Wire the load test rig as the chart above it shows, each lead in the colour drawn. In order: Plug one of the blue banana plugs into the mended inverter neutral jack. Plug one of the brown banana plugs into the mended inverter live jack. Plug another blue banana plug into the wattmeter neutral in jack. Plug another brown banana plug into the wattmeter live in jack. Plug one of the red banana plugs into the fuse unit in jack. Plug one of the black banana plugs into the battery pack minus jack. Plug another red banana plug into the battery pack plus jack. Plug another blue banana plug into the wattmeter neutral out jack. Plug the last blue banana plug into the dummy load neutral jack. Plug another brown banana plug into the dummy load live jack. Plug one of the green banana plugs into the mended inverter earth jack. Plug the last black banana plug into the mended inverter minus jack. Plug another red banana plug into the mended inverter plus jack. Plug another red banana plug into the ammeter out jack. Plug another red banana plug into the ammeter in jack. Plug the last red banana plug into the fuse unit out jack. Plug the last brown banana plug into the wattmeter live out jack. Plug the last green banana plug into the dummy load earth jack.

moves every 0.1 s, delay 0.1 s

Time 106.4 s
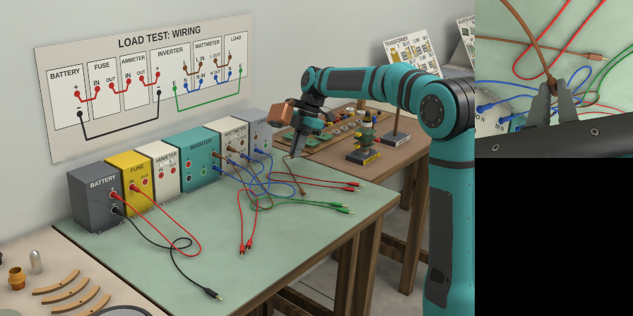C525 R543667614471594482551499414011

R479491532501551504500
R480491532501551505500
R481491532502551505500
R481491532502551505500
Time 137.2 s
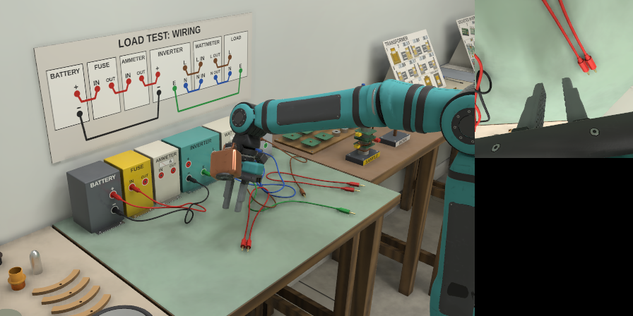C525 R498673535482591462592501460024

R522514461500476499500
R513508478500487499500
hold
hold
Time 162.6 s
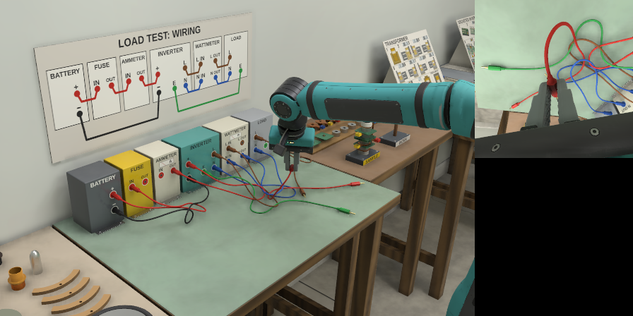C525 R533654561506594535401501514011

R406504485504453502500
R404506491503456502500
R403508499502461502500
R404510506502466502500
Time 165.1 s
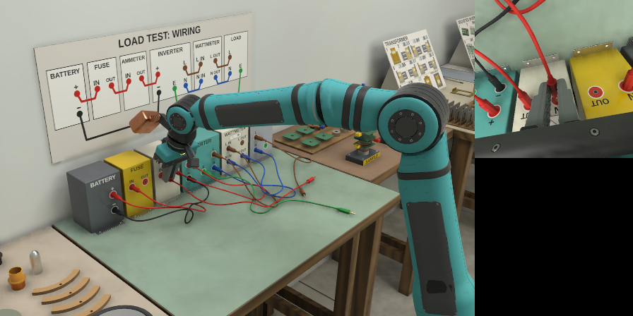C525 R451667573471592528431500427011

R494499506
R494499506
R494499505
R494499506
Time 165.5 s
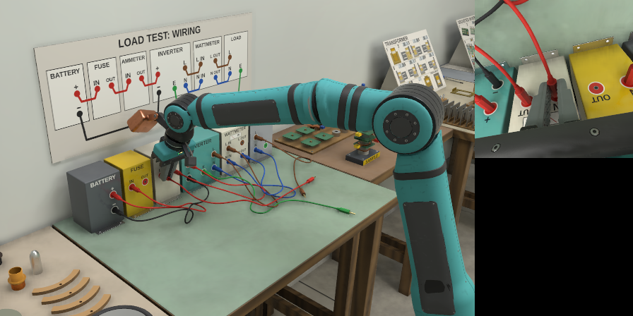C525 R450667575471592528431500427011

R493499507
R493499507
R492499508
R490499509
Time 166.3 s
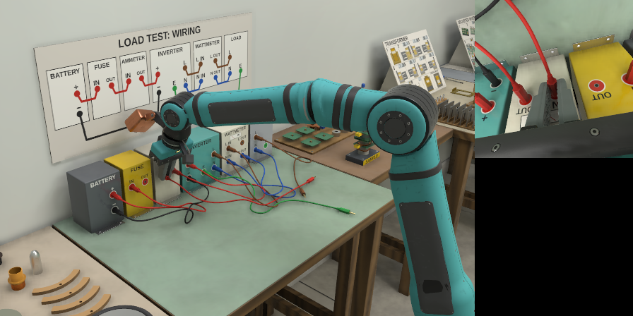C525 R449667575473592526431500428011

hold
hold
R501498499500500500500
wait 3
R501498499500500500513
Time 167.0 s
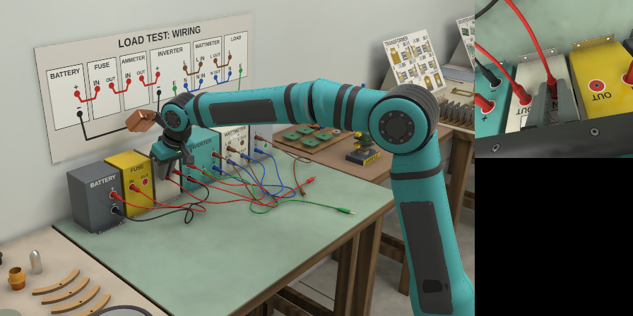C525 R449668576472592527431500428011

hold
hold
hold
R503496498501500501500
R510485493501500502500
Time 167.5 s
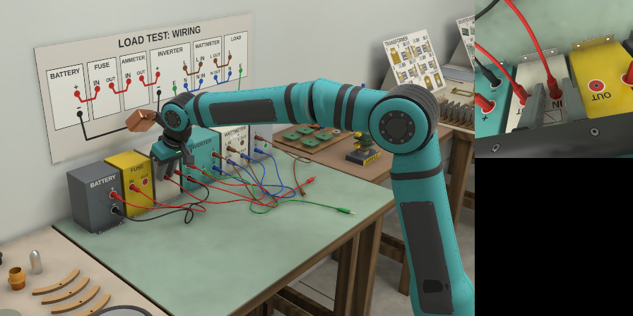C525 R449667575472592527431500428024

R523474489501503502500
R546472494501512501500
R566480505500523500500
R581493518500532500500
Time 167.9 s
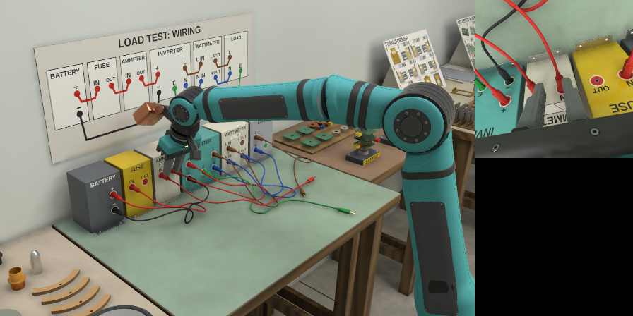C525 R456661573472591529427500432024

R587503527500537500500
R590510533500539499500
R591513535500540499500
R591514535500540499500
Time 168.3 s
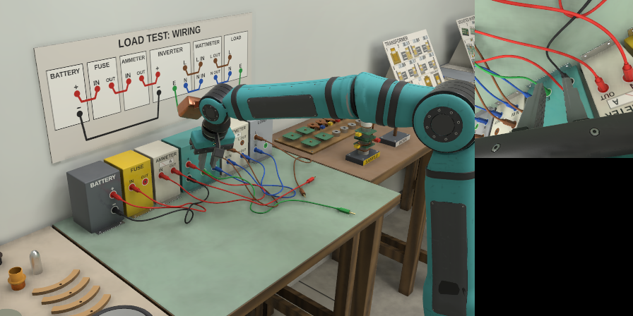C525 R482662581484592537407499463024

R592514535500541499500
R592514534501541499500
R592515534501541499500
R592515534502540499500
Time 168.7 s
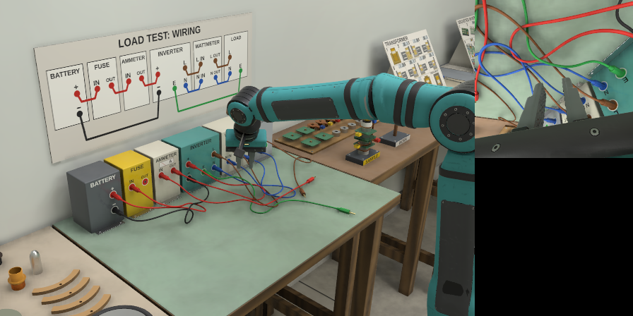C525 R509666592501592540400499504024

R592517533502539498500
R591518533502536498500
R588519531501533498500
R579518528501527498500
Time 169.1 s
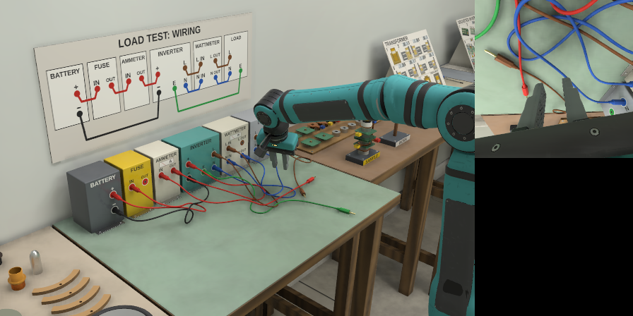C525 R536672602517591537410499543024

R565517523501520499500
R543511515501512499500
R524506508
R510502503500503499500
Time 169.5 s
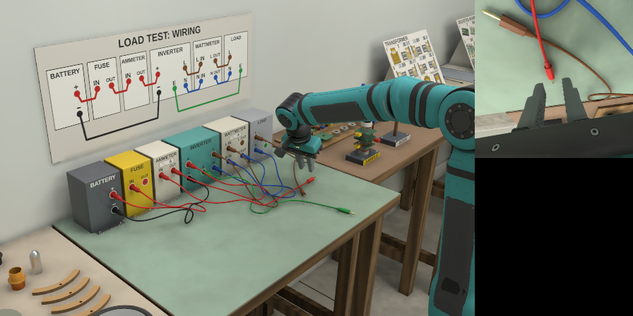C525 R555677610525591533420499560024

hold
hold
hold
R503509501498500502500
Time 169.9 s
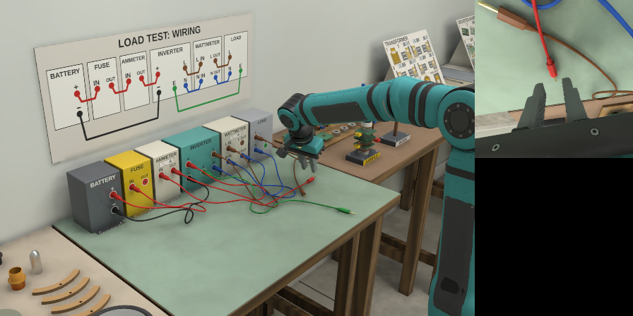C525 R556677610526591533421500562024

R504520503496500503500
R504529503496500503500
R503530502
R501522500499500501500
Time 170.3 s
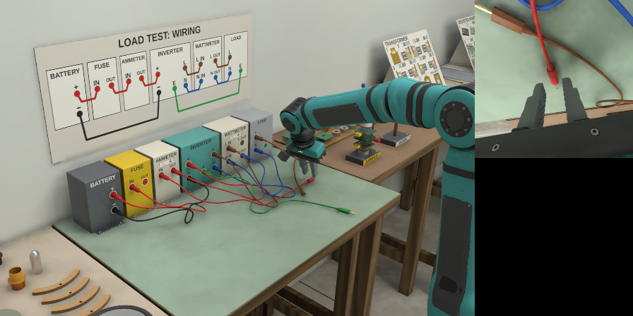C525 R557683611524592530422500562024

R501512499
hold
R501500499500500500476
hold
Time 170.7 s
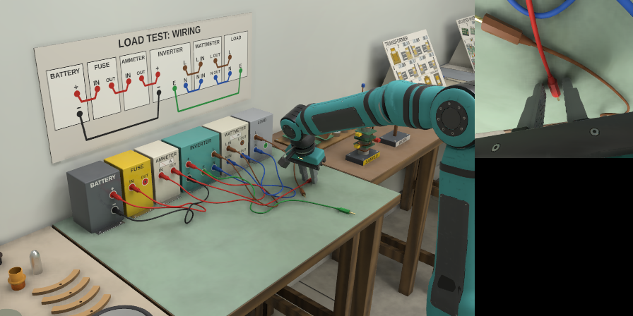C525 R557688611523593529422500562024

hold
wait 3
R497482495500497500500
R492465490501493500500
R481445480501486500500
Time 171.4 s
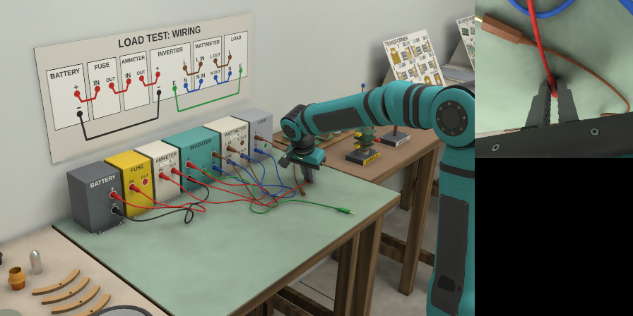C525 R557687611523593529421501562011

R470436470501480500500
R456438461500473501500
R446444454499469501500
R438456448499465501500
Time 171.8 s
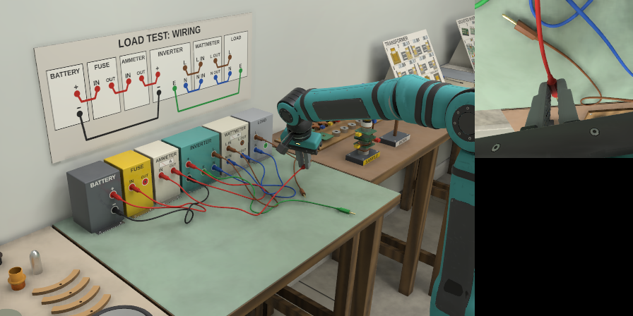C525 R550671604518592534412500547011

R432466445499464501500
R427475444500463501500
R423482446500464501500
R419487449500465501500
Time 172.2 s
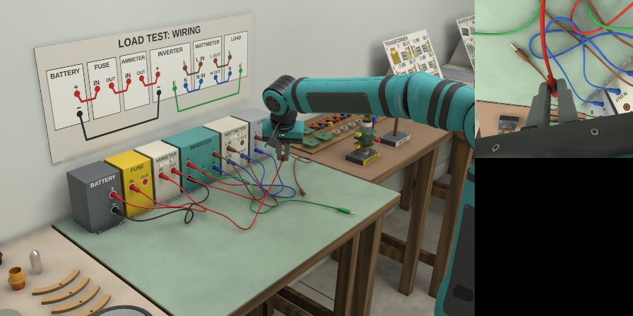C525 R530659589505593537401500512011

R416492453500466501500
R413497457500468501500
R412502461500470501500
R410506464500471501500
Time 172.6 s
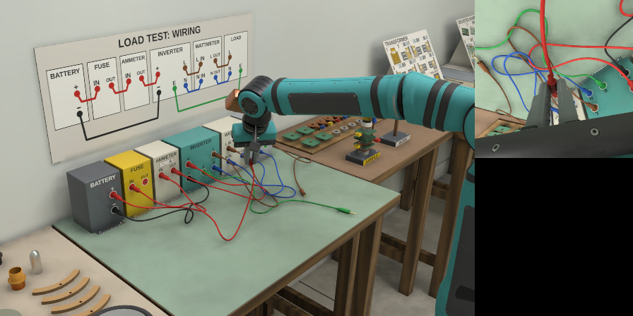C525 R506655574492592537403501476011

R409509467501473501500
R409511469501474502500
R408512472501474502500
R410516477500476502500
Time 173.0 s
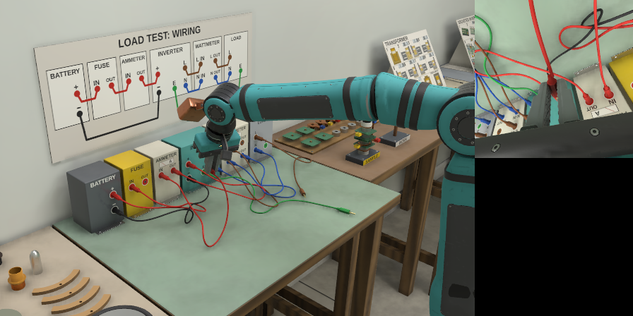C525 R479657564481592534414501449011

R413519485500478501500
R427523498500484501500
R444524508500490501500
R465518511
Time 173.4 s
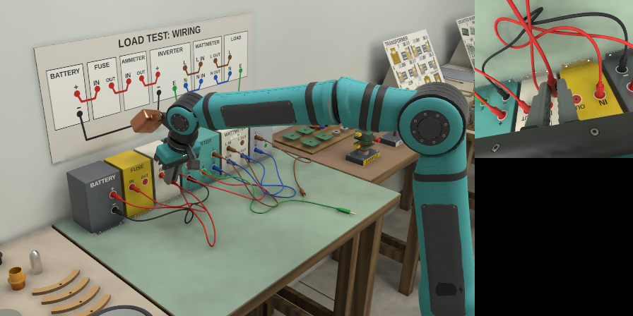C525 R452663558473592529428501430011

hold
hold
hold
hold
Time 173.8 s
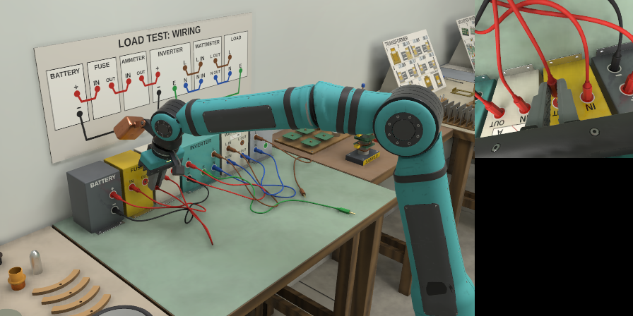C525 R444667561471592528431500428011

hold
hold
R501500500
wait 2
R501499501
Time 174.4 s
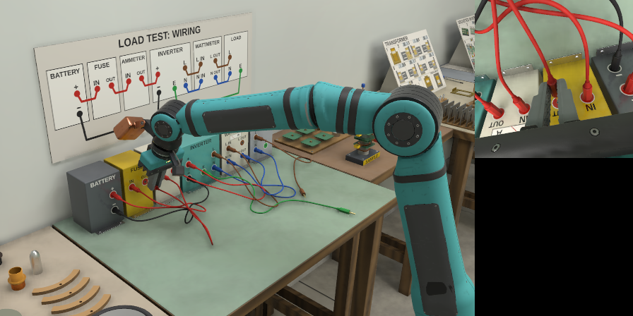C525 R443668561471592528431500428011

R499499502
R498499504
R496499505
R496499505
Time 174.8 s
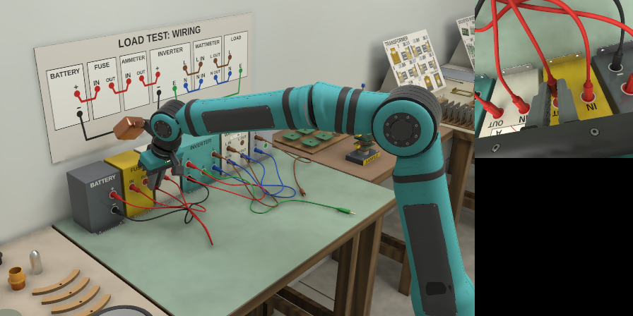C525 R443668562471592528431500428011

R495499505
R495499506
R494499506
R495499506
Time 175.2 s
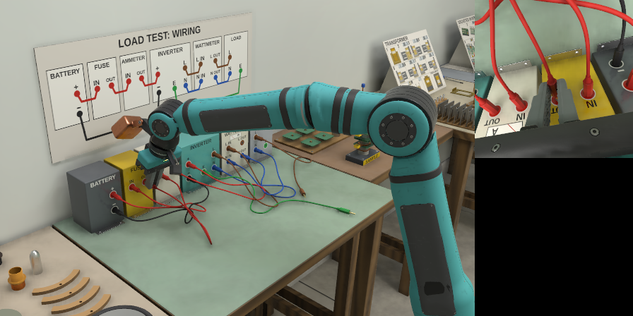C525 R441668563471592527431500427011

R494499507
R494499507
R494499508
R493499508
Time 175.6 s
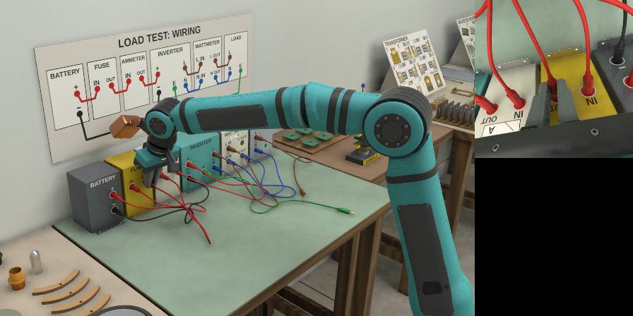C525 R440668564472592527431500428011

R492499509
R492499509
R491499510
R501499500500500501500
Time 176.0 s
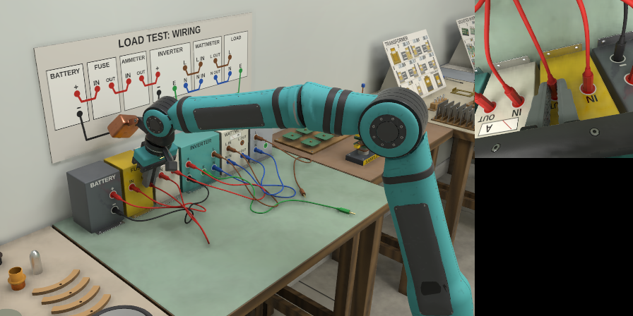C525 R439668565474593526431500428011

R501499500502500502500
R501500500
hold
hold
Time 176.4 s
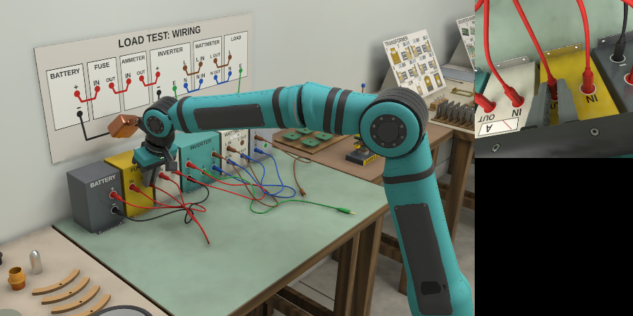C525 R439668565473593526431500428011

hold
R501498500500500500500
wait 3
R501498500500500500513
hold
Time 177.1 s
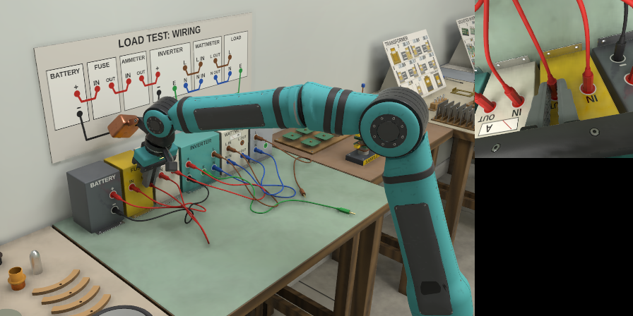C525 R439668565473593526431500428011

hold
R501499499
hold
R508491495501499502500
R517479489501497502500
R534474489501488502500
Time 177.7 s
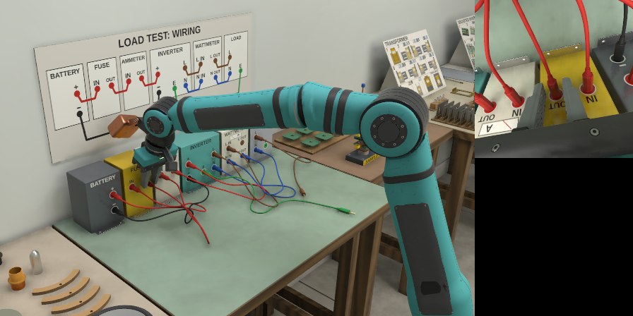C525 R439667565473593526431500428024

R550477494500475501500
R561488503500463500500
R566497511499456499500
R566503515499453498500
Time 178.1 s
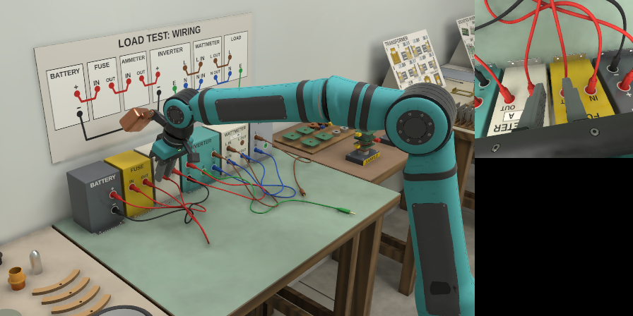C525 R452661563467592521447500415024

R566507518499451497500
R566508518500450496500
R567508518500450496500
R568508518500450497500
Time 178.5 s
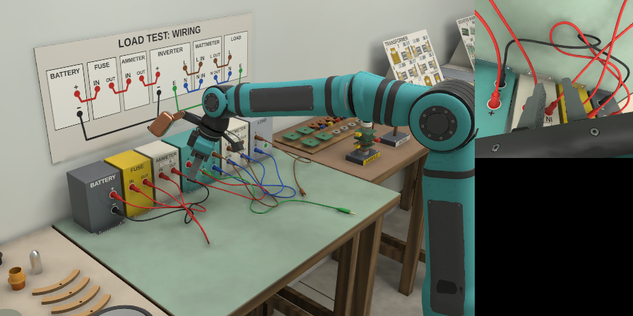C525 R471663568463593502494500400024

R569509518500451498500
R569509518499451499500
R570509518499451500500
R570509519498450501500
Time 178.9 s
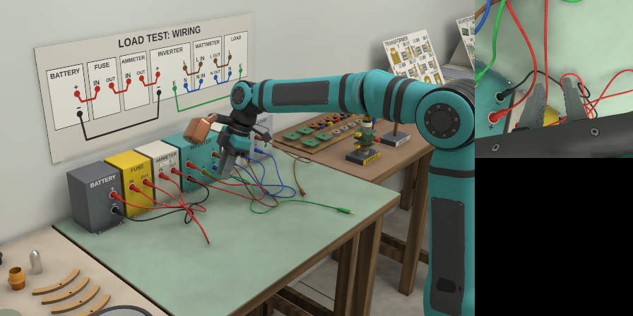C525 R492666574469594485544500410024

R571510519497450502500
R572511520496450502500
R573512521496451501500
R577515523496451500500
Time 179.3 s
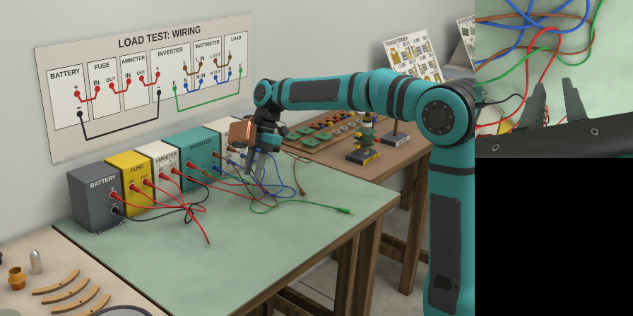C525 R513669580478593469583501444024

R581517524496452499500
R579518524497458499500
R571518522498466498500
R552513516499477498500
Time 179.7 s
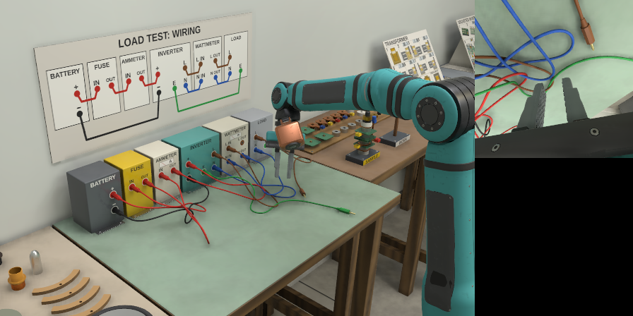C525 R536674587495591459600501491024

R531508509
hold
hold
hold
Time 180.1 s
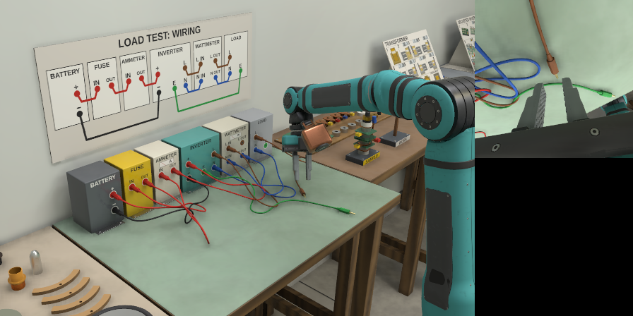C525 R549677591504591458599501510024

hold
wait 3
R500498498
hold
hold
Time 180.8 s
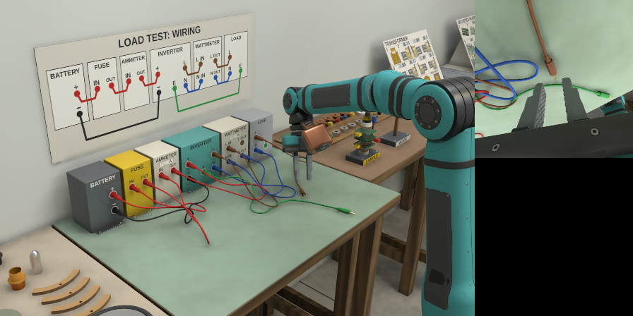C525 R549678592505591458599500511024

hold
R500509498500497500496
R500520498500494500500
R500529498
R500530498500496500500
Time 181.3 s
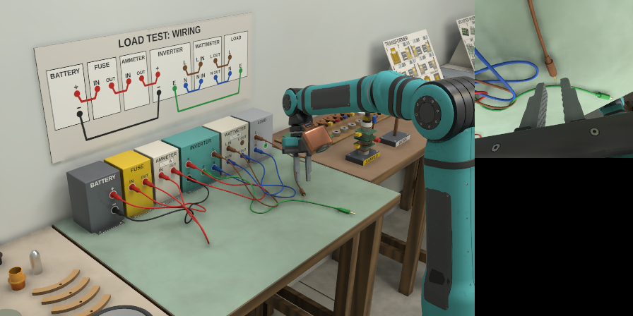C525 R549679591506591458599500513020

R500522499
hold
R501504499
R501501499501500500480
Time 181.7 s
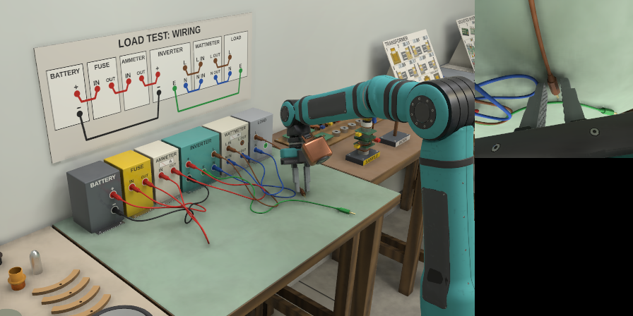C525 R549687591507591458599500516020

hold
hold
hold
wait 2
R501483499500501500500
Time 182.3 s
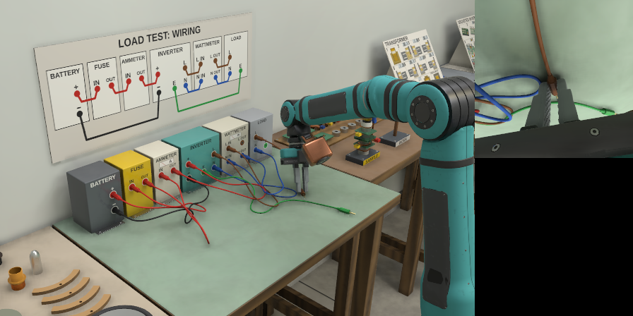C525 R549687591507591458599500516011

R499465500500504500500
R494450505501515500500
R487448510501528500500
R481459516502540500500
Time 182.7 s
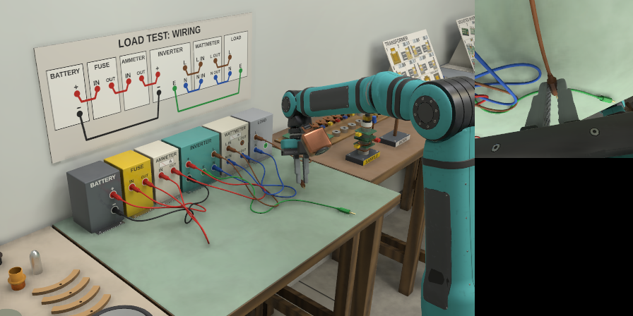C525 R548678592504591459600500509011

R477472519503547500500
R476482521504550499500
R475487522504551499500
R475489523504552498500
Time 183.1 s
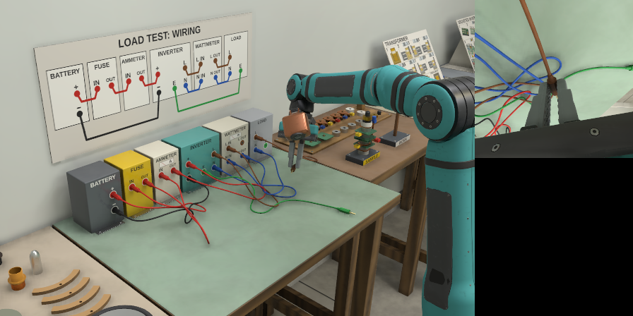C525 R541670598486592464593499462011

R475490524504552498500
R476490524503552499500
R476491525502552500500
R477491525501553501500
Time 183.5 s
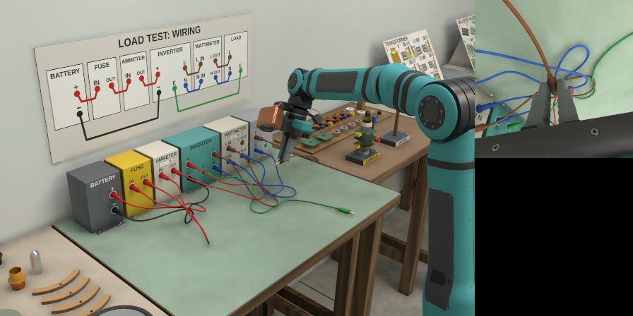C525 R534667605473594478560498420011

R477492526501553502500
R478492525501553503500
R479492525501552504500
R480492525502552505500
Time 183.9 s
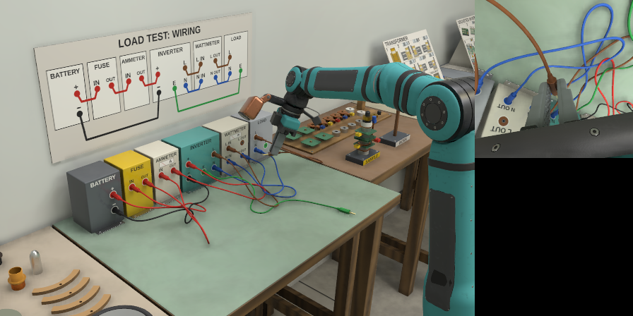C525 R527665613465593496508499400011

R479493526502552505500
R477495528503552504500
R474499531503549503500
R471506533503539502500
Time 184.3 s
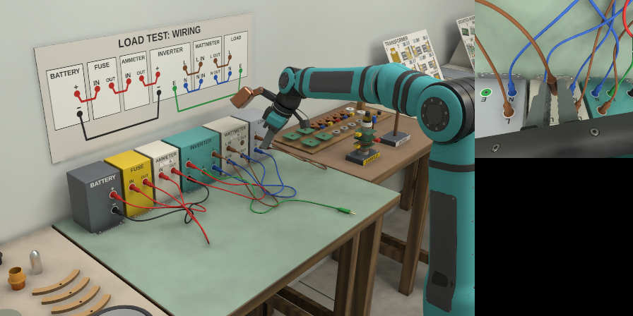C525 R520663622464592517455499411011

R470512531502526502500
R477512523
hold
R495502504501502500500
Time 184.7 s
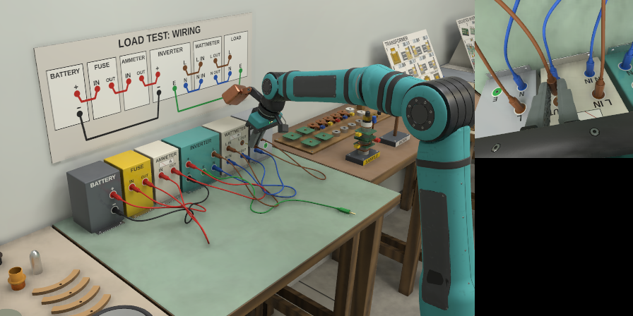C525 R512667631469591528432499427011

R499499500
hold
hold
hold
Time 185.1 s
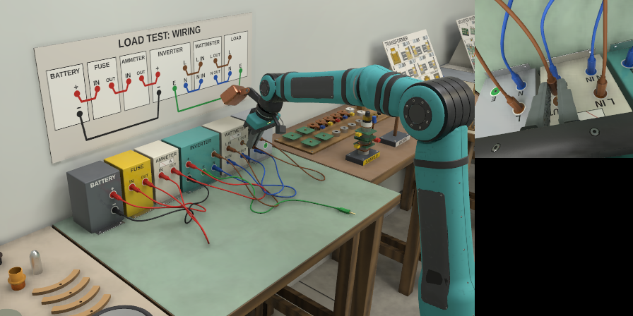C525 R511667632470591529431500427011

R499498500
R497498502
R495498504
R495499504
R494499505
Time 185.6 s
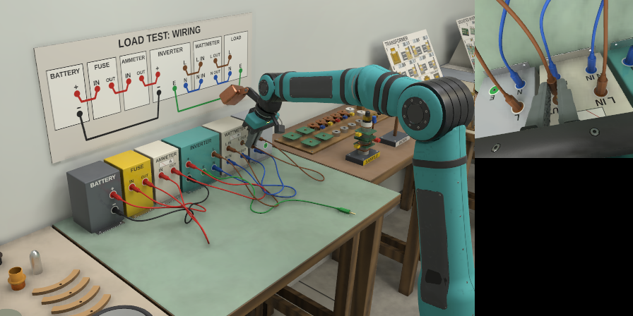C525 R510667632470591528431500427011

R495499504
R494499505
R494499505
R493499506
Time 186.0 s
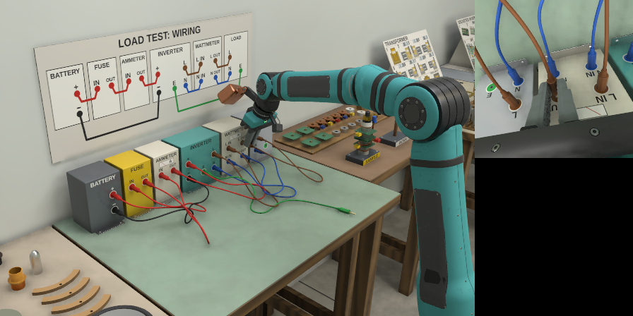C525 R508667634470591528431500427011

R493499506
R493499505
R492499506
R492499507
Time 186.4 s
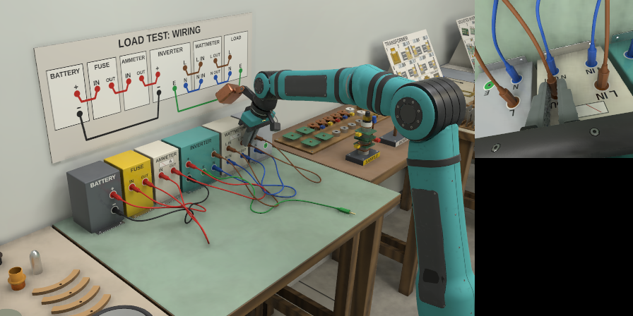C525 R507667635471592527431500427011

R491499508
R491499508
R489499510
R500499499500500500500
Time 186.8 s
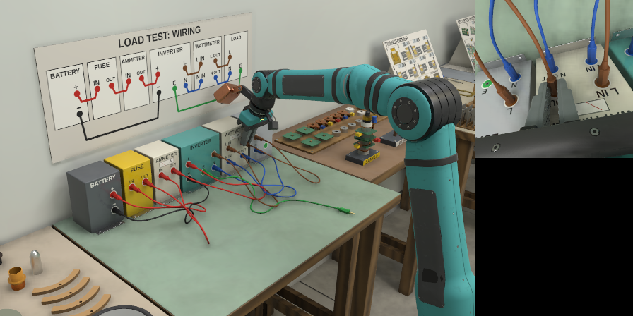C525 R506667636472592526431500427011

R502499498501500501500
hold
hold
hold
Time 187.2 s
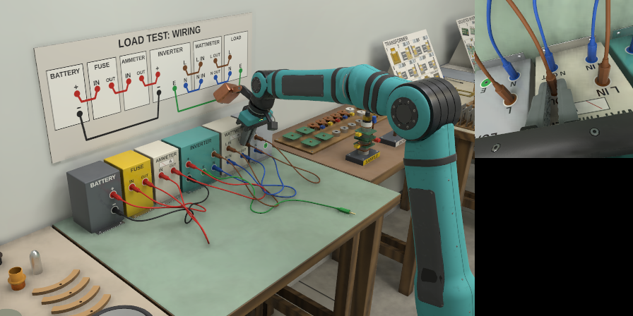C525 R506667636471592527431500428011

hold
R501499498501500501513
hold
R501499498502500501500
hold
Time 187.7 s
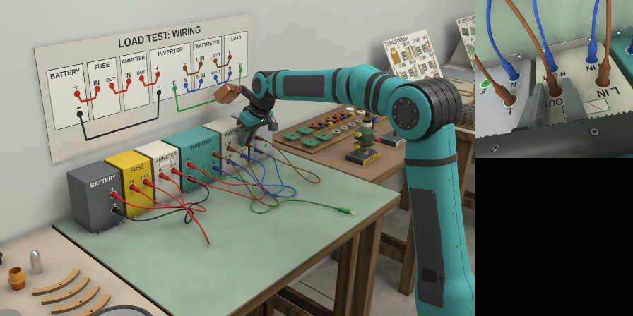C525 R506667636470591528431500428024

hold
R506491493500501500500
R516478484500502500500
R527472473500512500500
